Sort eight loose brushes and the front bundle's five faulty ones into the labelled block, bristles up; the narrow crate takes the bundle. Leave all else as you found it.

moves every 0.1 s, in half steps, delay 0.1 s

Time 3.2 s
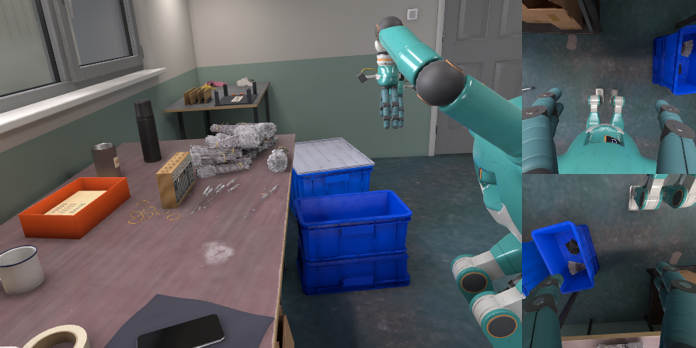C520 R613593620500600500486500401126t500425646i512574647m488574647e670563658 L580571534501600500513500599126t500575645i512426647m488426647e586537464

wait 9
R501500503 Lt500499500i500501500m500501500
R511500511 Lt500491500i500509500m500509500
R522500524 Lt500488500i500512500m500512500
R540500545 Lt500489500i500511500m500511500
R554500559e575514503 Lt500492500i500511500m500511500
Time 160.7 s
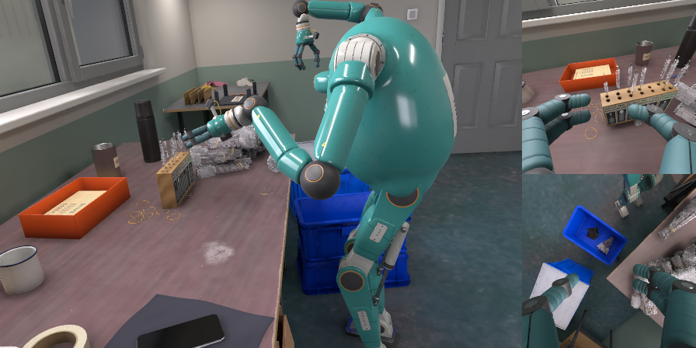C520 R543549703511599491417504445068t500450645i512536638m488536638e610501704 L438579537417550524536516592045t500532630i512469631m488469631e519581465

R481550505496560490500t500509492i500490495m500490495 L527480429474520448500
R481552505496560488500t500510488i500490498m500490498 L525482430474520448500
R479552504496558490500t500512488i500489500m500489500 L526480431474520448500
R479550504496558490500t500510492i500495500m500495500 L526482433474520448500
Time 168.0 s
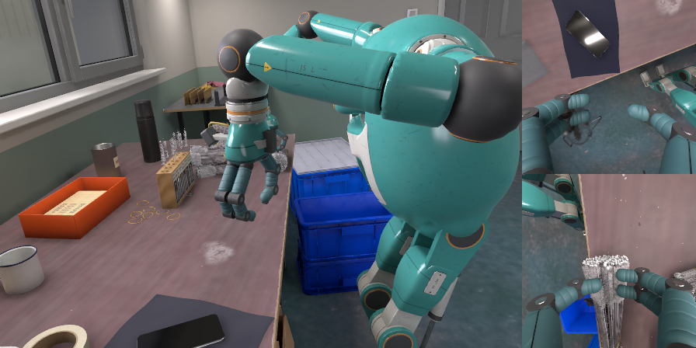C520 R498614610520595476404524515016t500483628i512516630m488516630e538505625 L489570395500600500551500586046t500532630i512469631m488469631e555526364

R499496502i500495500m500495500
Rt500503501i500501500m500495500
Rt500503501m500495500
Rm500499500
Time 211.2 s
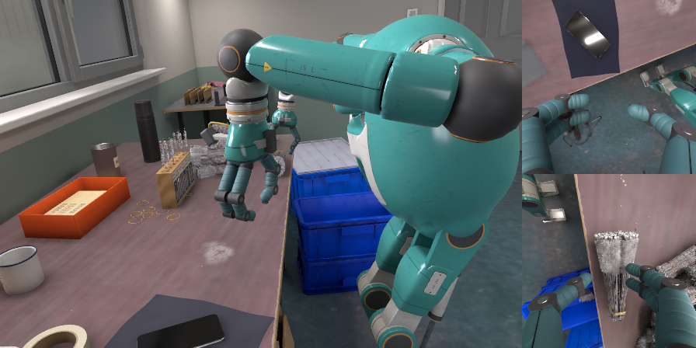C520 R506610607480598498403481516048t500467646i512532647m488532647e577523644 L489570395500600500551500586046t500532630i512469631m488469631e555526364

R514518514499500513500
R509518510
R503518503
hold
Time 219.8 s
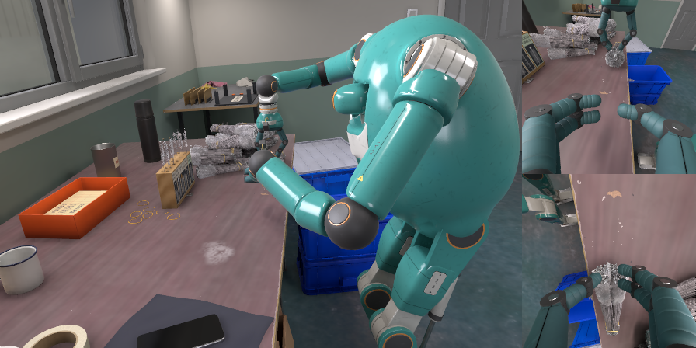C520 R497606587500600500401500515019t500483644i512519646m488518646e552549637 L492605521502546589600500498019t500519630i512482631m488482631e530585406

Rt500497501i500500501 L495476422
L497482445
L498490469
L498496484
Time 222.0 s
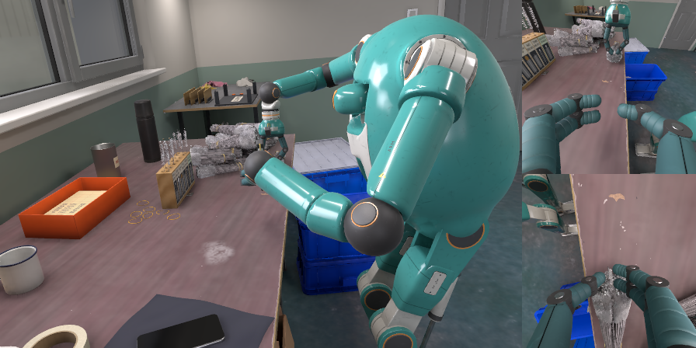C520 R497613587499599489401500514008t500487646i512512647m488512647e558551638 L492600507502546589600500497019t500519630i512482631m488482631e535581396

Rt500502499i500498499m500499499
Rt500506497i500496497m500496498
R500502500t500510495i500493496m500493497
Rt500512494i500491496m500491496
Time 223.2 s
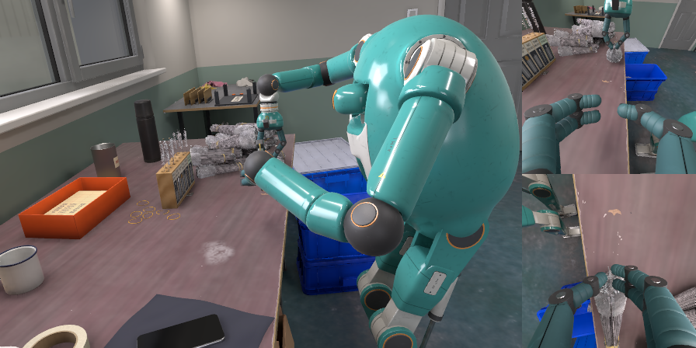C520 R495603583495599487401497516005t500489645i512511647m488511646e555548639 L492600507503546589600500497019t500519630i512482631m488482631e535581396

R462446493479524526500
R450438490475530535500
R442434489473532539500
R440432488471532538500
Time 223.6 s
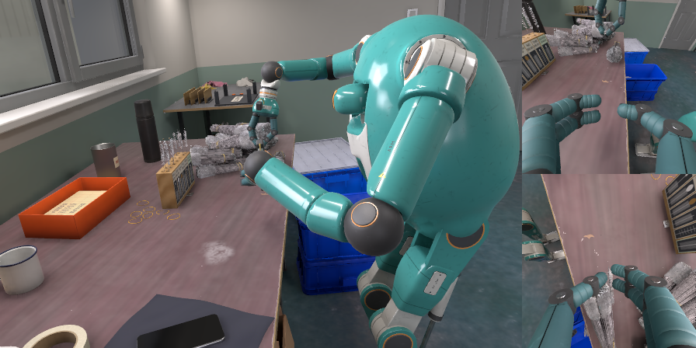C520 R484590580468591474410479538005t500489645i512511647m488511646e562544641 L492600507503546589600500497019t500519630i512482631m488482631e535581396

R440434488471534540500
R443436487471534540500
R441438486471534540500
R440442484471532540500
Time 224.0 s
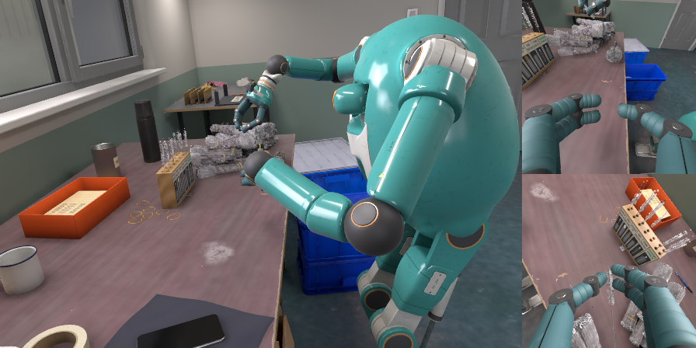C520 R471575577437571468431467564005t500489645i512511647m488511646e566550640 L492600507503546589600500497019t500519630i512482631m488482631e535581396

R440446484472532541500
R441448485472534541500
R440454484471534540500
R436458482471534540500
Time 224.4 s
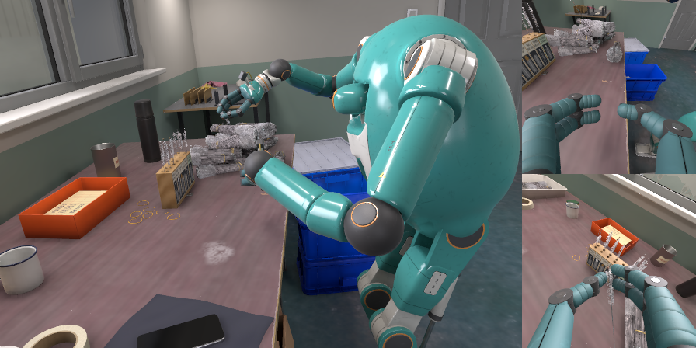C520 R457563574413542474459468585005t500489645i512511647m488511646e562569632 L492600507502546589600500497019t500519630i512482631m488482631e535581396

R431462483472534541500
R429466484473534539500
R431474484473534539500
R437480485476532538500
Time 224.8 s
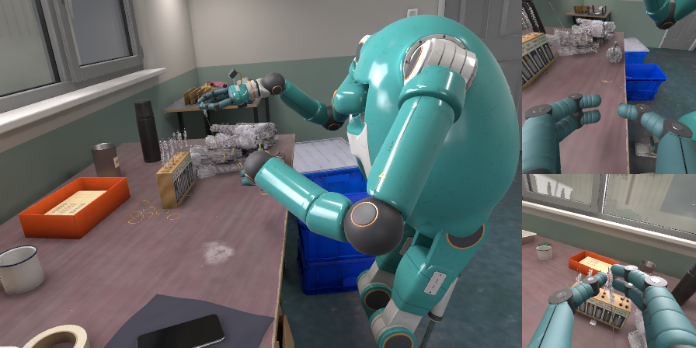C520 R442555571401511492490481598005t500489645i512511647m488511646e552591608 L492600507502546589600500497019t500519630i512482631m488482631e535581396

R444486488481526531500
R449492492483522525500e476534395
R456500497488516519500e482520417
R466504499492510514500e487512438
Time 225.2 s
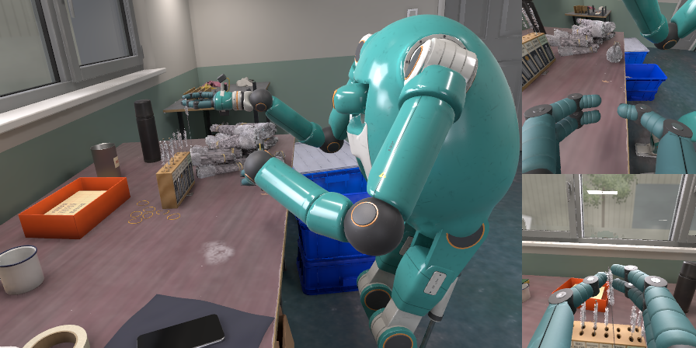C520 R431553569401492508508494599004t500489645i512511647m488511646e547600585 L492600507502546589600500497019t500519630i512482631m488482631e535580396

R480506501495506507500
hold
hold
hold
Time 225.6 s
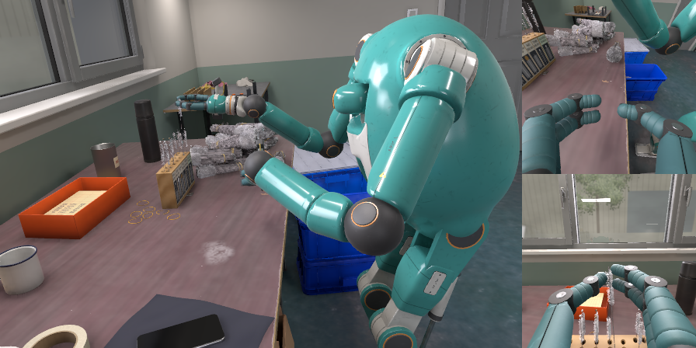C520 R428553569401489511511497599004t500489645i512511647m488511646e546601580 L492600507503546589600500497019t500519630i512482631m488482631e535581396

hold
R491504501497500503500
R482506501491498507500
R483508499
R489508500497500503500
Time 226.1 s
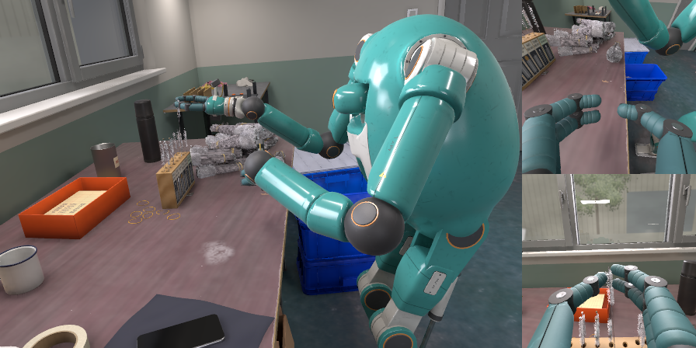C520 R426554569401487510510501599004t500489645i512511647m488511646e546601577 L492600507502546589600500497019t500519630i512482631m488482631e535581396

R496510500
R497514501
R499516502
R500514500
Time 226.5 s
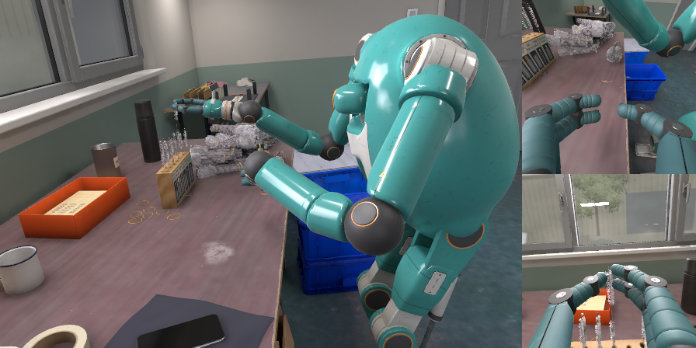C520 R425557569402486511511502599004t500489645i512511647m488511646e546602576 L492600507502546589600500497019t500519630i512482631m488482631e535581396

hold
hold
hold
R496516500498500499500
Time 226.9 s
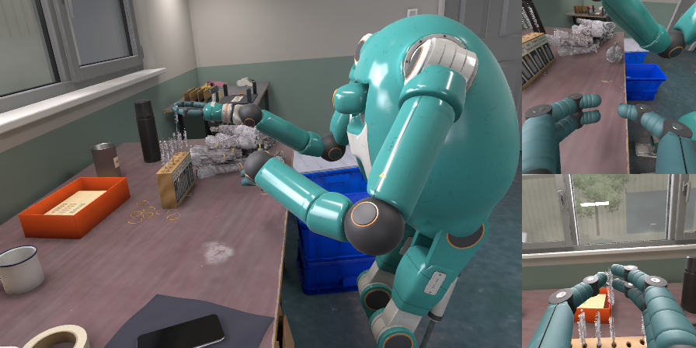C520 R425558569402486511511502599004t500489645i512511647m488511646e547602575 L492600507502546589600500497019t500519630i512482631m488482631e535581396

R494532500499500497500
R494542500
R495544502499500497500e512504498
R495548502500500496500e511504500
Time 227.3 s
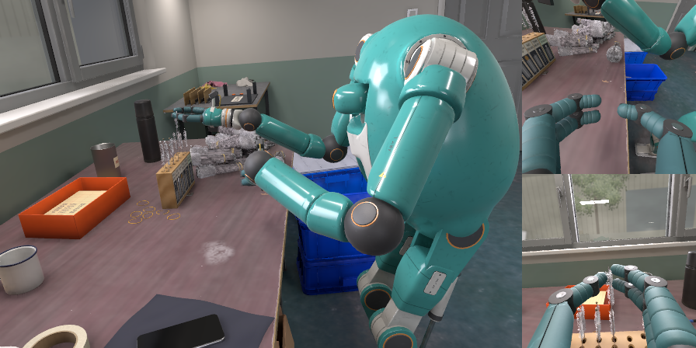C520 R423565569401488511511502599004t500489645i512511647m488511646e549604573 L492600507502546589600500497019t500519630i512482631m488482631e535581396

R493546501500500496500e509504493
R491546501500498496500e508506486
R493546501500500496500e508504486
R496546500500500496500
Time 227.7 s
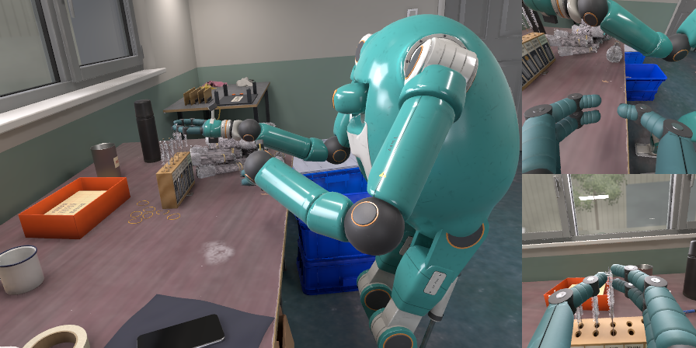C520 R422575570401491510510502599004t500489645i512511647m488511646e551605571 L492601507503546589600500497019t500519630i512482631m488482631e535581396

R498540499
R497534501499500497500
R500524500t500508497i500493497m500493497
Rt500503499i500497499m500498499
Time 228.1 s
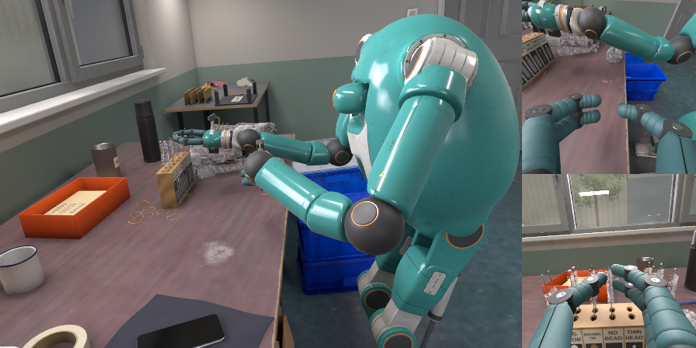C520 R421583570401493511510502599005t500489645i512511647m488511646e552605568 L492601507503546589600500497019t500519630i512482631m488482631e535581396

Rt500499500i500501500m500501500
R504504500t500498500i500502500m500502500
Rt500497500i500503500m500503500
Rt500496500i500504500m500504500
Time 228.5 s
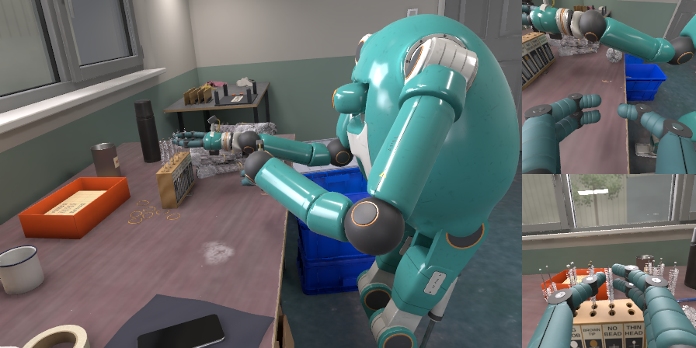C520 R421584570401493511511502599009t500487646i512513647m488513647e553605568 L492601507503546589600500497019t500519630i512482631m488482631e535581396

Ri500504500
Rm500502500
R502498501
R518496499t500499500
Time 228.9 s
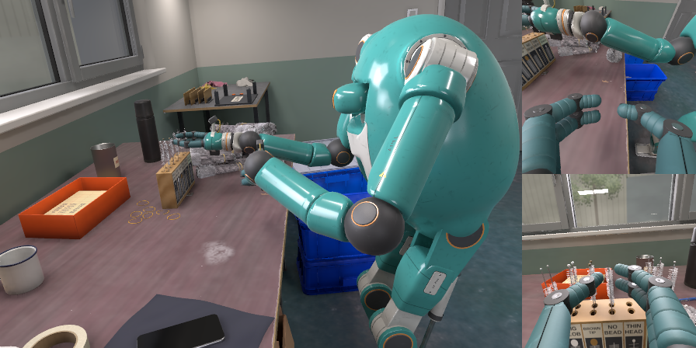C520 R422584570401493511511502599016t500483646i512516647m488516647e553605568 L492600507503546589600500497019t500519630i512482631m488482631e535581396

R536496496
R550496499503498499500
R553496502504496495500t500497500i500503500m500503500
R554498511512488487500t500488500i500511500m500512500
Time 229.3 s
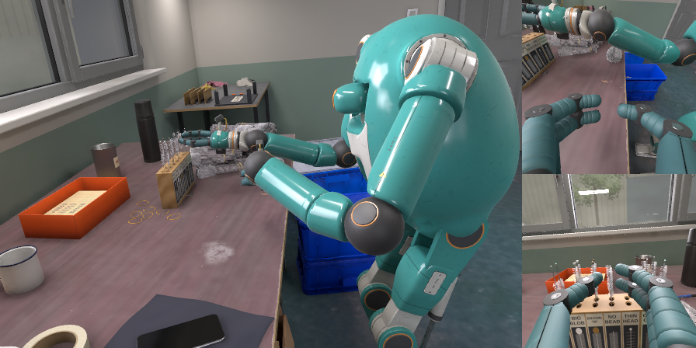C520 R430583569401494510510501600017t500482646i512517647m488516647e561607573 L492600507503546589600500497019t500519630i512482631m488482631e535581396

R555500518520480478500t500485500i500515500m500515500
R563504526525474471500e534442681
R568508528526472468500e532412684
R568510528527470466500
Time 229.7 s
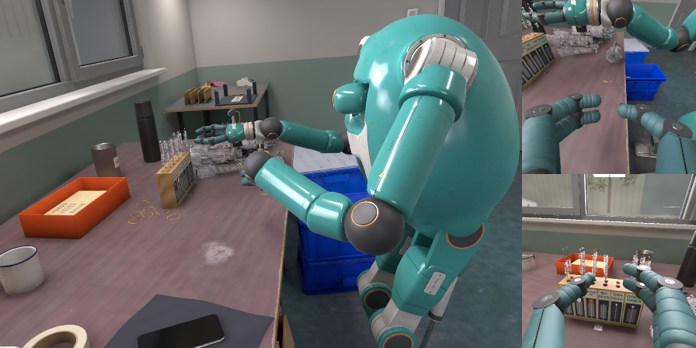C520 R443584573401510495494486599045t500468646i512530647m488530647e569596607 L492601507503546589600500497019t500519630i512482631m488482631e535581396

R568506528527470466500
R568506530527470466500
R568506530529470467500
R568506530530470465500
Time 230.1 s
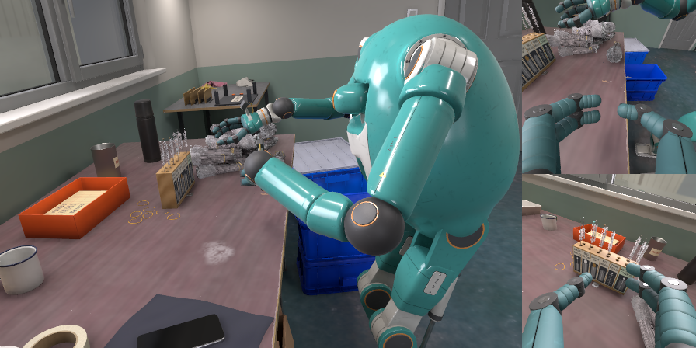C520 R458586579410537479467470590047t500467646i512532647m488532647e573566635 L492600507502546589600500497019t500519630i512482631m488482631e535581396

R567508527527470466500
R564512529529468467500
R564516529530468465500
R562520532530470465500
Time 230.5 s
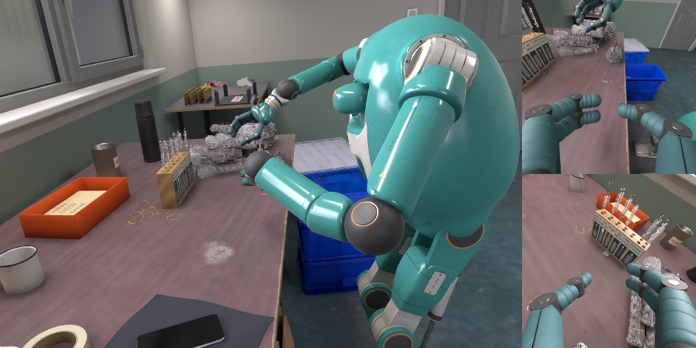C520 R473589585428563471440464571047t500467646i512532647m488532647e572526644 L492600507503546589600500497019t500519630i512482631m488482631e535581396

R564524535530470463500
R564530535533468462500
R562536532533466462500
R561540530531466461500
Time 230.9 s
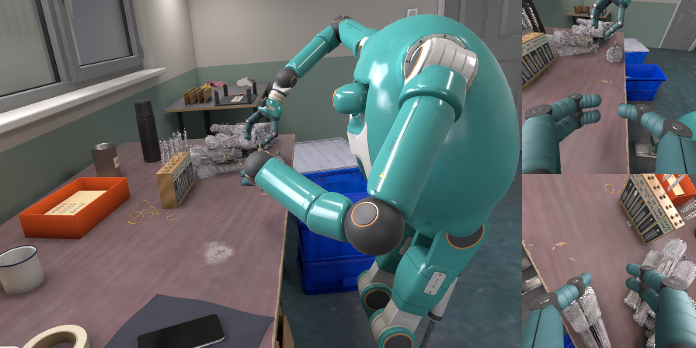C520 R487596592455586476417469546047t500467646i512532647m488532647e569511642 L492600507503546589600500497019t500519630i512482631m488482631e535581396

R558540526529466462500
R547534522526472469500
R536526517520480478500
R523518512512486486500
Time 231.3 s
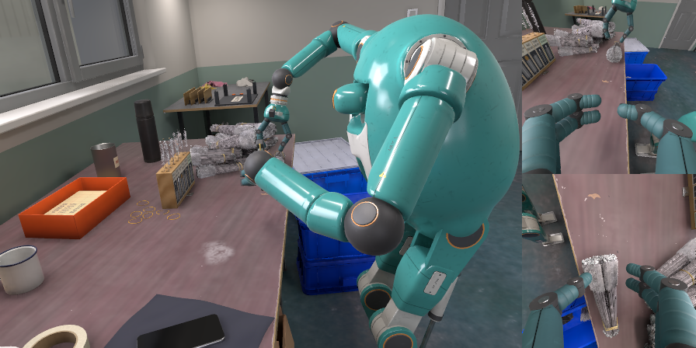C520 R499604598482598488403485521047t500467646i512532647m488532647e567518643 L492600507503546589600500497019t500519630i512482631m488482631e535581396

R515512506508492490500
hold
hold
R500500500
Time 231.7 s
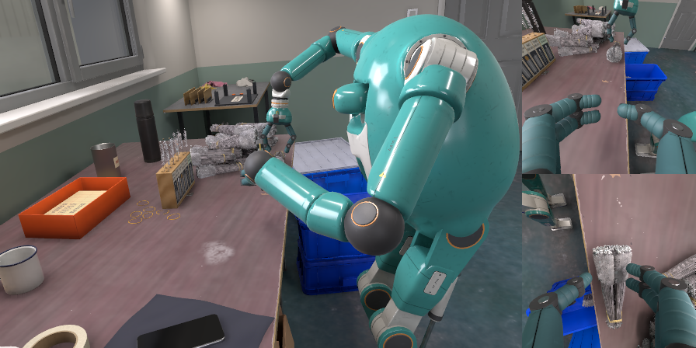C520 R502606599488599492402489516047t500467646i512532647m488532647e567521643 L492600507502546589600500497019t500519630i512482631m488482631e535581396

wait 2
R505506498500502506500
R510512496497502514500
R517516490493504523500
R519520486493506527500
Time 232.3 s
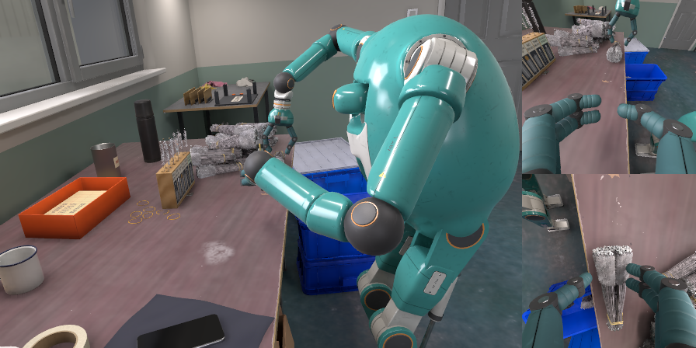C520 R503608599481598491403483517047t500467646i512532647m488532647e570515642 L492600507503546589600500497019t500519630i512482631m488482631e535581396

R516520487493504521500
R511518489495502513500
R507518494497500507500
R503518497
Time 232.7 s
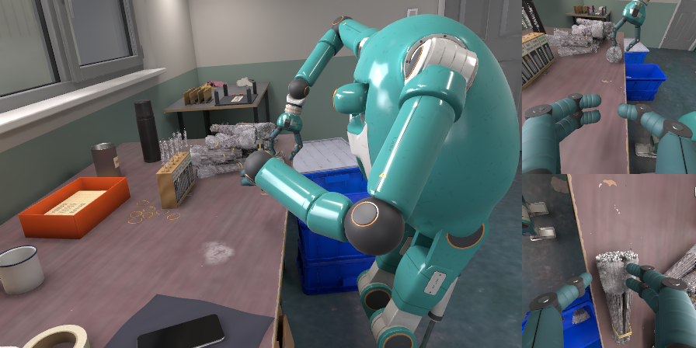C520 R506612596467594487407470521047t500467646i512532647m488532647e571513642 L492600507503546589600500497019t500519630i512482631m488482631e535581396

R499512497500506500500
R497504497499514497500
R498500495500522496500i500501500
R497500492500528494500
